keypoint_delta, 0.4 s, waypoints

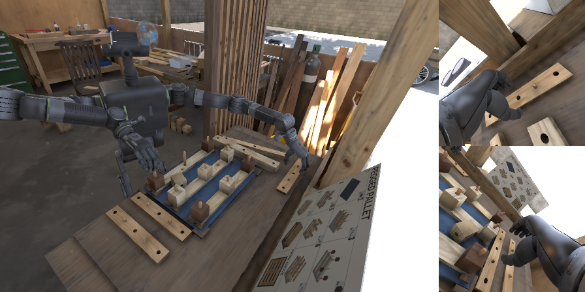R -241 542 613, 23 91 -34, 80 -37 -46, 58, tips 15 10 124, 21 83 126, 4 84 125, -12 84 122, -27 86 109. L 395 649 772, 0 100 0, -78 0 63, 60, tips 15 -9 125, 21 -85 126, 4 -85 125, -12 -85 122, -28 -87 109. Base. Camera 726, 3 58 82, 100 -5 0

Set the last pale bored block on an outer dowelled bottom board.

R516508523507489464516494509t500500500i500500500m500500500r500500500l500500500 L508513499506501495500500503t500500500i500500500m500500500r500500500l500500500 B500501500
